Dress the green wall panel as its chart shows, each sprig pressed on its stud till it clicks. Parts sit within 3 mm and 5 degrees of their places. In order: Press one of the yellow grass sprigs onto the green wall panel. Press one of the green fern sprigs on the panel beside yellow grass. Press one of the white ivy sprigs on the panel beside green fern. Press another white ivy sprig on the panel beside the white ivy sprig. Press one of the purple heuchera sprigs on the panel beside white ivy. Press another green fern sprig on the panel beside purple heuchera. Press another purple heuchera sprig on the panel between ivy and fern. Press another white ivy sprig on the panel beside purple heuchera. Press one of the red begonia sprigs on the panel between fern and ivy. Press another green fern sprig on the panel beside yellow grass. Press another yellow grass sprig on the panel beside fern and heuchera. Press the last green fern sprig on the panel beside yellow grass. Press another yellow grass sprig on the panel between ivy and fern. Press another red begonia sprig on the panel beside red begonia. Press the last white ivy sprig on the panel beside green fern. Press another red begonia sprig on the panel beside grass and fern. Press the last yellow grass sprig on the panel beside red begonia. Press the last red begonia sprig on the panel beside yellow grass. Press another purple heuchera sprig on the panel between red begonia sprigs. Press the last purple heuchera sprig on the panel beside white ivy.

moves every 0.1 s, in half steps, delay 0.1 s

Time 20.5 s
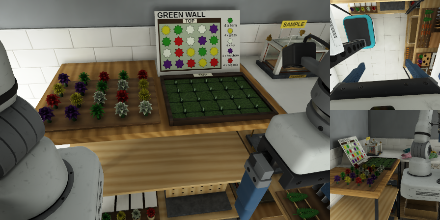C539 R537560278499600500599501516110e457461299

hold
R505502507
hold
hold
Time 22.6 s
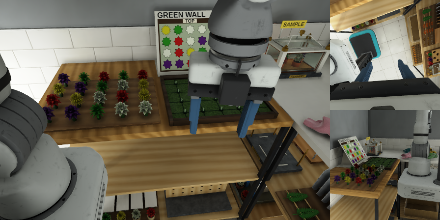C539 R521560313500600500599500488068e440458307

R467500602502514501500
R464500603502514501500
R466502603502514501500
R467504602502512501500
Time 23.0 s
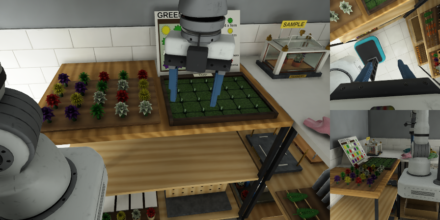C539 R513560335500600499598500478068e436458308

R467506602502512501500
R467510602503514499500
R466516603503514499500
R467520602502514501500
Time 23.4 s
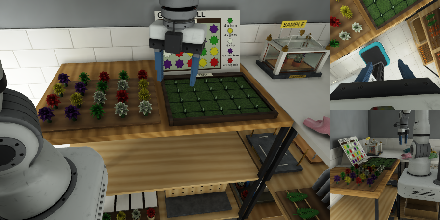C539 R504563360501600499594499467068e439458312

R467522602502514501500
R468526600502512501500
R466528599502512501500
R467532597502514501500
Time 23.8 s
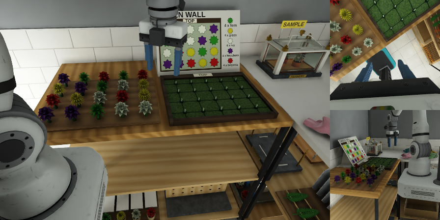C539 R498568378500600499591499459068e444459319

R469536596502514501500
R469540596502512501500
R469542596502512501500
R470544594502514501500
